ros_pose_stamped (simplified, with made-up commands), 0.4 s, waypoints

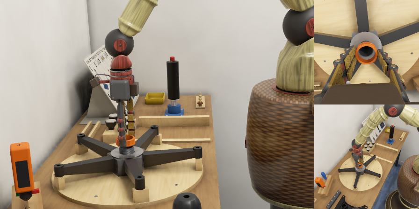R 539 225 118, 1 0 -100, -12 99 0, 55. Base. Camera 87 1429 582, 27 -92 -28, -96 -27 -4
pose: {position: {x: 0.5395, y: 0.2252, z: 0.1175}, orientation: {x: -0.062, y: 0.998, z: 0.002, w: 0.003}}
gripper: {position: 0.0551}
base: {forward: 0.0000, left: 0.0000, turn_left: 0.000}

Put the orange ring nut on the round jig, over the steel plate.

pose: {position: {x: 0.5383, y: 0.2235, z: 0.1091}, orientation: {x: -0.062, y: 0.998, z: -0.002, w: 0.000}}
gripper: {position: 0.0446}
base: {forward: 0.0002, left: 0.0000, turn_left: 0.000}
